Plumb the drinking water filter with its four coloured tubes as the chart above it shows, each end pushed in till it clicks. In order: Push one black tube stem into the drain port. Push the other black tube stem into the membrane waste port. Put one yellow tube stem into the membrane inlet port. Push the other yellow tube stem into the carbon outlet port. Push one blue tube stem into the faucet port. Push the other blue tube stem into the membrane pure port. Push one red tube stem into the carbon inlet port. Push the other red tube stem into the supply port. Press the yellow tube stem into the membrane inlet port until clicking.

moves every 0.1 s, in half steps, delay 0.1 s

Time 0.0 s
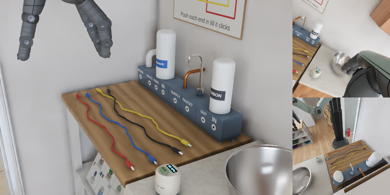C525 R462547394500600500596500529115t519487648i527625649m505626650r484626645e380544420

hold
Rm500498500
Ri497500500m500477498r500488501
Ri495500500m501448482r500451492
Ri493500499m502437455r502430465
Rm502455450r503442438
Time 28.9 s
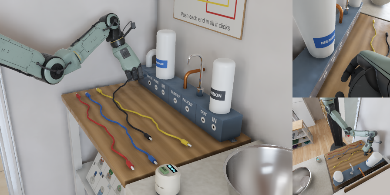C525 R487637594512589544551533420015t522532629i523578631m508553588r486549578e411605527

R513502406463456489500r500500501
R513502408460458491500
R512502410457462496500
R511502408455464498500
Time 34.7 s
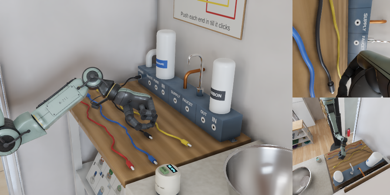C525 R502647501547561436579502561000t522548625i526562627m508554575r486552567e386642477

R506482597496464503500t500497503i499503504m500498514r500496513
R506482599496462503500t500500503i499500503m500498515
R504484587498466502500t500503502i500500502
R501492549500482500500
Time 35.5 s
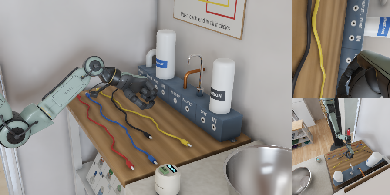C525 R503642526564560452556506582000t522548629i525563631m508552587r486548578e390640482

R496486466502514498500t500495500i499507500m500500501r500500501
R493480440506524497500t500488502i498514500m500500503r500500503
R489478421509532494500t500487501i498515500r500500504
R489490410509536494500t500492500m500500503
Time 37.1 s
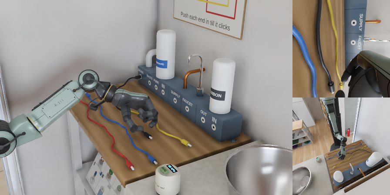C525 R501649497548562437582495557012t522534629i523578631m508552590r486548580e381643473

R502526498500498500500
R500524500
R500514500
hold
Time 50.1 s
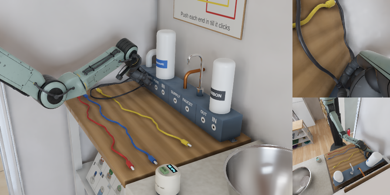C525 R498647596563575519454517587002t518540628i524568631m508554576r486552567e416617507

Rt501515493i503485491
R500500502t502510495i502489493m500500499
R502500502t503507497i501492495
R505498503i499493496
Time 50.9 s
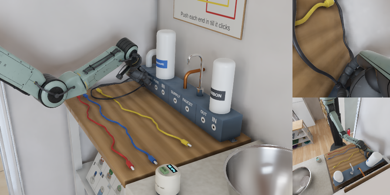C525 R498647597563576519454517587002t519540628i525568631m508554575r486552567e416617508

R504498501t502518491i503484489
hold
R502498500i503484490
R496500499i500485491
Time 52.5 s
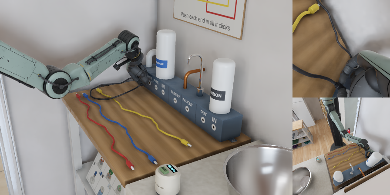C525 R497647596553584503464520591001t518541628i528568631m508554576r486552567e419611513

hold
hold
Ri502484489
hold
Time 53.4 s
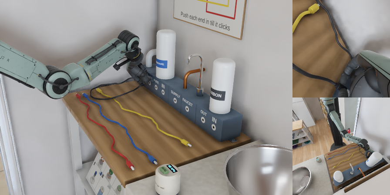C525 R497646596554584504464519591000t516542628i526568631m508554576r486552567e418613511

R486506458521488490500
R488506459520488488500
R490512459522486488500
R492516459524486487500
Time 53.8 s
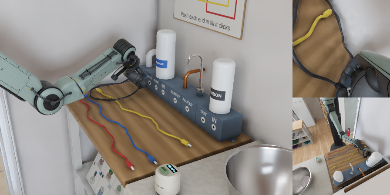C525 R494647589559579519458510590000t516542628i526568631m508554576r486552567e413622502

R494518454526486485500
R492516457524486485500
R494516467520488488500
R498516478515492491500
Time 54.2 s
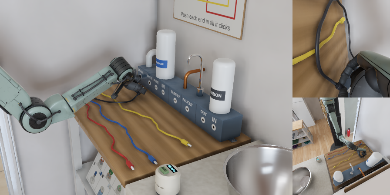C525 R493650580564565541448498585000t516542628i526568631m508554576r486552567e404633487

R499518486507496497500
R499520492
R499522496t505514493i501485490
R500520498t505511495i501487492m500500499
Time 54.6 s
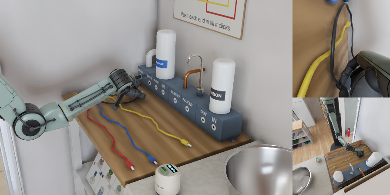C525 R492653577564562546445495583000t516542627i526568631m508554576r486552567e403634485

R500514500t506508497i499491495
Rt506510496i498491495
Rt507513495i501488493
R500512502t507515493i502486491
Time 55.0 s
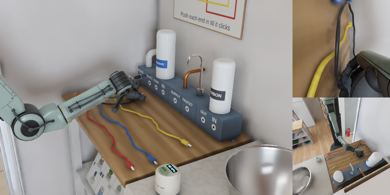C525 R492654577564562546445494583000t515541627i526567630m508554575r486552567e403634485

Rt506516493i502485491m500500501
Ri503484490
hold
Ri501485491
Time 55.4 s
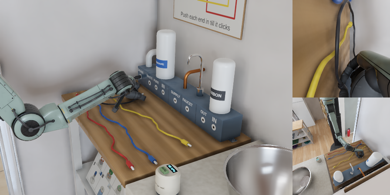C525 R492654577564562546445494584000t516542627i527567630m508554576r486552567e403634485

hold
hold
hold
hold
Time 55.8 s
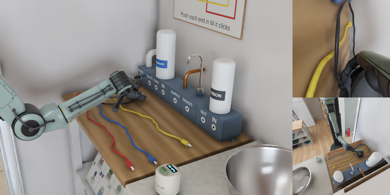C525 R492654577564562546445494584000t515542627i527567630m508554576r486552567e403634485

hold
hold
hold
hold
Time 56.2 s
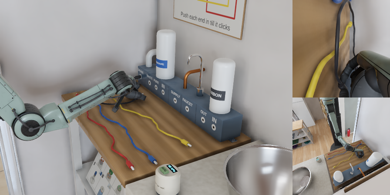C525 R492654577564562546445494584000t515542627i527567630m508554576r486552567e403634485

hold
hold
hold
hold
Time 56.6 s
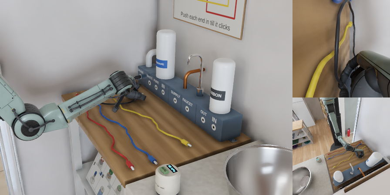C525 R492654577564562546445494584000t515542627i527567630m508554576r486552567e403634485

hold
hold
hold
Rt508515493
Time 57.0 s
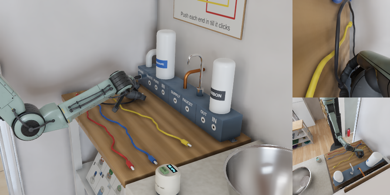C525 R492654577564562546445494584000t515542627i527567630m508554576r486552567e403634485

hold
hold
hold
hold
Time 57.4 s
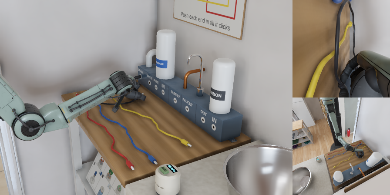C525 R492654577564562546445494584000t516542627i527567630m508554576r486552567e403634485

Rt506511496i500489494
Rt506508498i499492496m500500499
Rt506506499i500494497
Rt505506498i501495497
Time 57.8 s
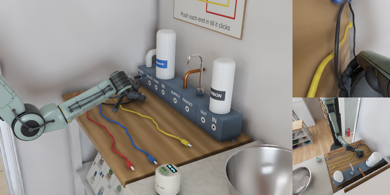C525 R492655577564562546445495584001t516541627i525567630m508554576r486552567e403635485

Rt504505498i501496498
Ri501497499
Rt502505498m500500501r500500501
Rt502504499i500498500m500500502r500499502
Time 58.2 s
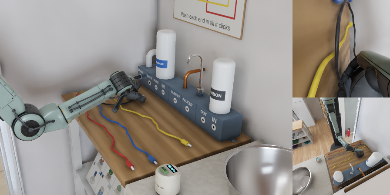C525 R492655577564562546445495583003t519539628i525568630m508554575r486552567e403634485

Rt502506498i500497499m500499503r500499503
R500508500t503512495i501492497m500499503r500499503
R500502502t504518491i503486493r500500501
R499488506t503520490i503484492m500500499r500500499
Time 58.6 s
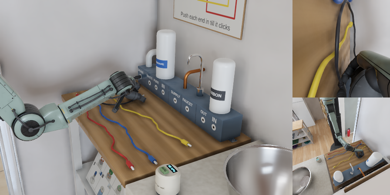C525 R492655577564562546445495583002t520539628i525568630m508553578r486551570e403634485

R500476512m500501498r500501498
R503472526501502506500t504516492i499486492m500501498r500501498
R503478538501506514500t505511495i500489494m500501498r500501498
R503486548499506516500t505507497i500492496
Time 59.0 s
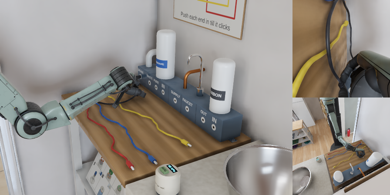C525 R493651580563563546446493584000t517542627i527568631m508554577r486552568e404633487

R504488552501506516500
R503488548501506516500t504509496i501491495
R504490542501506516500t504512495i501490494
R513492534500504510500t504513494i502488493
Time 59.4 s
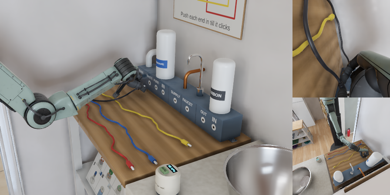C525 R493648591556571543451487586001t518541628i526568631m508554575r486552567e410628494

R517496525t503512495i501490494
R513498514t503511496i500491495
Rt503508497i500493497
Ri502491496
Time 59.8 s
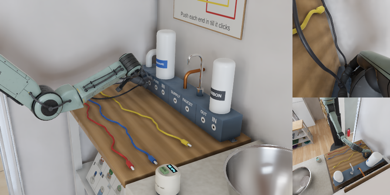C525 R496648597554574541453485587001t518541628i524568631m508554575r486552567e414623499

hold
hold
hold
hold
hold
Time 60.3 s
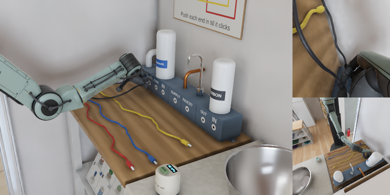C525 R496647596554573542453485587002t518540628i525568631m508554575r486552567e414623499

hold
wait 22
R505500495
R509502492
R507502497
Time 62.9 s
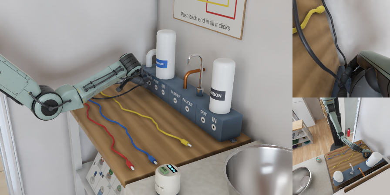C525 R496647596554573541453485587002t518540628i525568631m508554575r486552567e414623498

R505502503
R503502506
R503502506
R505500505
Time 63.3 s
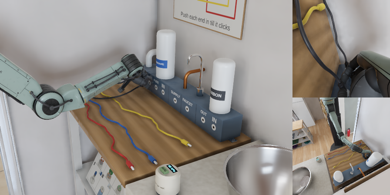C525 R498648596554573542453485587002t518540628i525568631m508554575r486552567e415622499

R505500503
R505500503
hold
hold
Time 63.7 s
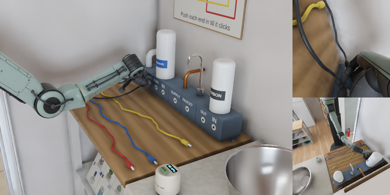C525 R498648597554573542453485587002t518540628i525568631m508554575r486552567e416622499

R504500499
hold
R502498500t502510496i501491495
R502498500500502502500t503513494i502488493
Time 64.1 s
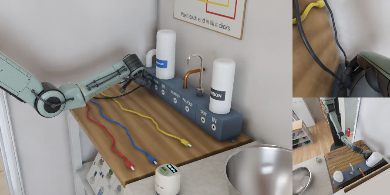C525 R499648597554573542453485587002t518541628i525568631m508554575r486552567e416621500

R503496504496512509500t503514493i502487492
R503494506493520516500t504516492i503485491
R510494508496514511500t504517492i503484490
R518496509t505518491i504483489
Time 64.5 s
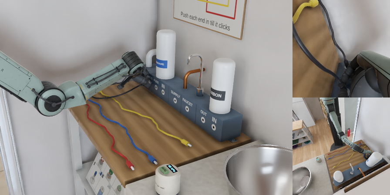C525 R499648598552578535461485591001t517541628i524568631m508554575r486552567e416621501

R525496512t504518491
R531498515498502500500t507518491
R531500515
R531504513
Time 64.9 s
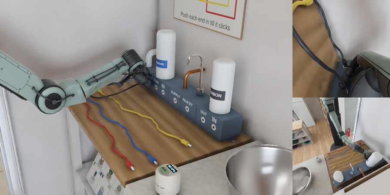C525 R500647599553578535462485591003t521540628i524568631m508554575r486552566e418618503

R527506511
R520506507
R515508503
R511508502
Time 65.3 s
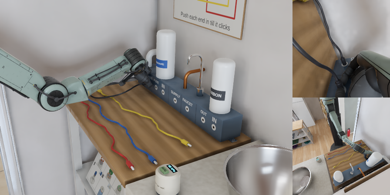C525 R501646599552578535462485591002t523539628i524568631m508554575r486552567e419618503

hold
hold
hold
R508508500t501515493i503487492
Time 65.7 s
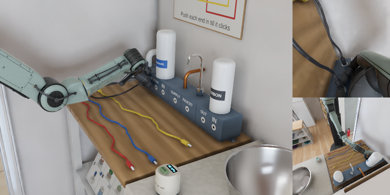C525 R501646599552578535462485591002t523540628i524568631m508554575r486552567e419618503

R504508497498502502500t500505498i501495498
R493508493503498493500t500499500i499500500
R482508489507494484500i499501500
R468508484512492475500t501498500i500501499
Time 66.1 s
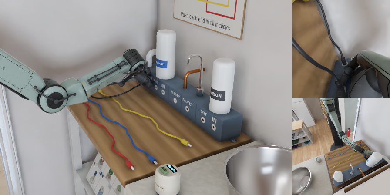C525 R501647599554576536461485591003t523539628i525568632m508554575r486552567e417620502

R462506483515490471500i500501499
R473504489509494482500t500497500i499503499
R491504496503498493500t500496500i499507500m500499504r500498503
Rt499498500m500498508r500499506
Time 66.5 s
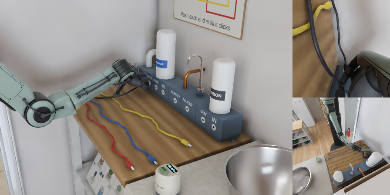C525 R495647596564563545454484587007t523537628i524570631m508554575r486552567e408629495

Rt499500500m500498509r500499506
Rt500502501m500499508r500499507
Rm500500506r500499506
Rt500501500r500498505
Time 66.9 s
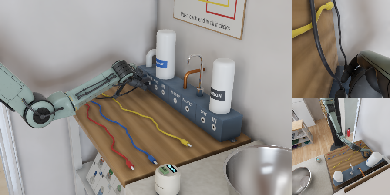C525 R495647596564562545453485587010t523535629i524576631m508552586r486550576e408629495

hold
hold
hold
Rt499502500i500496500m500500501
Rt500504500i501495500
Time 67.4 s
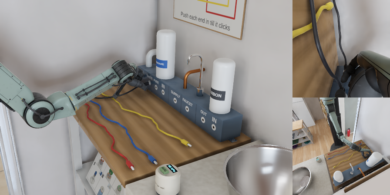C525 R495647596564562545453485587009t522536629i524576631m508552589r486548579e408629495

Rt500504500i501495500
R500500502t501500500i501494500
R500500502t500497500i500495500
Ri500495500
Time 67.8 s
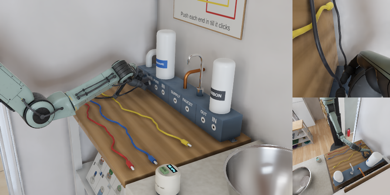C525 R495647596564562545453485587003t523539629i525570631m508552590r486548579e408629495

Ri500494500
Rt500502499i501498499
Rt500509497i501494496m500500497r500500498
Rt501516494i502489493m500499496r500500496
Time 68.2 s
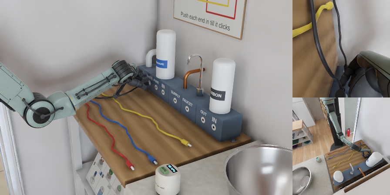C525 R495647597564562545453485587003t522537629i525564631m508552590r486548579e408629495

Rt502519491i503485490
Rt501518492i503485491m500500496r500500497
Rt502519491i504484490m500500496r500500497
Rm500500496r500501497
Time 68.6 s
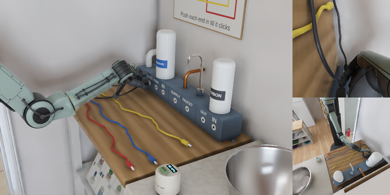C525 R495647596564562545453485587000t523541628i525563630m508551585r486548575e408629495

R505498505t502519491i503484490m500500496r500501497
R509496506i504484490m500500496r500501497
R516494509m500500496r500501497
R521494512m500501497r500501497
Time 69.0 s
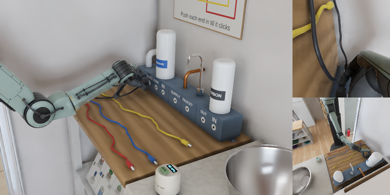C525 R495648596564563545454485587000t523542628i525562630m509552580r486549571e408628495

R523494512
R523496512m500502499r500501498
R522494510m500502499
Rr500501499
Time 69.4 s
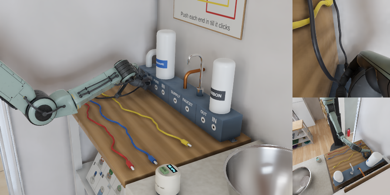C525 R497648597563563545454485587000t524542627i525561629m509553577r486551568e410627496

R518494509
R513494506
R509494504
hold
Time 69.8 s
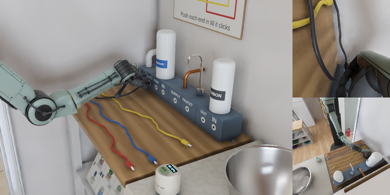C525 R497648597564563545454485587000t524542627i525561629m509554576r486552567e409627496

hold
R507496503t501517492i503486491m500499501r500500501
R502496500t500508496i501497496m500500502r500498505
R500496500t499497500i499511500m499499507r500500508
